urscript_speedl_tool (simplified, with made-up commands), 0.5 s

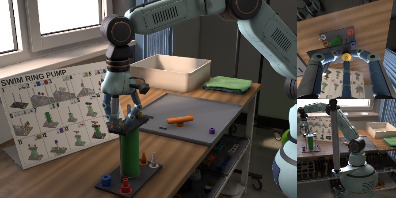R -78 368 878, 0 100 -1, -94 0 -34, 27, tips 0 -22 146, 19 10 146, -18 11 146. Base. Camera 565, 0 32 95, 100 0 0

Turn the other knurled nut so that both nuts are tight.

speedl(in_tool([0.000, 0.000, 0.000, 0.00, 0.00, -0.58]), a=5)
rq_move(203)
set_thumb([0.000, 0.003, 0.000])
set_index([-0.002, 0.000, 0.000])
set_middle([0.000, -0.002, 0.002])
set_base([0.000, 0.000, 0.000])
